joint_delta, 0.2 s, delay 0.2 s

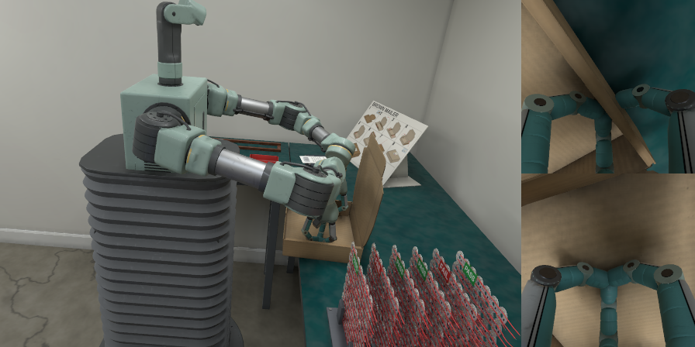R joints 80 18 -99 94 -129 94 98, 480 -44 0, 0 1 -100, -65 76 0, 0, tips 0 -6 130, 7 2 131, -4 3 131. L joints 78 22 -92 85 -142 111 113, 534 131 19, 1 17 -99, 8 98 17, 11, tips 0 17 134, 7 -10 127, -7 -10 127. Torso joints 340. Base. Camera 288 -1048 661, 0 91 -41, 100 3 7

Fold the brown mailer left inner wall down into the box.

R488497493487492490499523t500517485i472485473m525484473 L498504497497499500498489t500480482i483516485m517516486 B500500500
